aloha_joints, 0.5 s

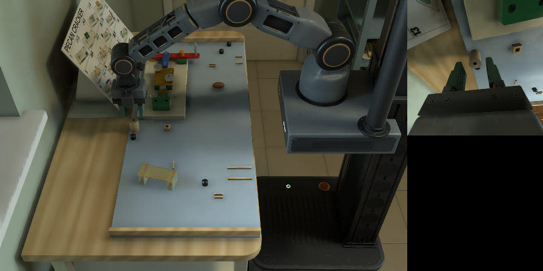R joints -8 54 67 0 59 98, 634 82 83, -1 0 -100, -100 0 1, 42. Torso joints 518. Base. Camera 375 1151 1025, 3 -71 -70, -100 -2 -2
[-0.140, 0.947, 1.172, 0.004, 1.030, 1.708, 0.45, 0.518, 0.000, 0.000, 0.000]

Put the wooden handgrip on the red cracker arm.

[-0.152, 0.963, 1.163, 0.004, 1.017, 1.720, 0.45, 0.518, 0.000, 0.000, 0.000]
